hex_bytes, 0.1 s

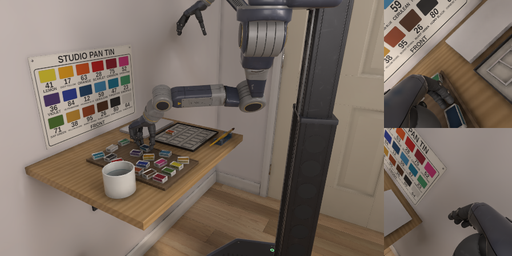R -1 86 1371, 0 100 0, -98 0 18, 96, tips 15 -12 123, 21 106 124, 4 106 125, -13 107 122, -28 104 102. L -176 463 985, -1 100 1, 77 1 -64, 44, tips 15 -17 124, 24 -76 125, 7 -76 125, -10 -40 66, -21 -39 60. Base. Camera 495, 0 37 93, 100 0 0

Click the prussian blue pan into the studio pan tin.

80080080080080080000080080080080080080080080080080080080080080080080480480C8008008008B5800800800800800800800800800800800800800800800800800800
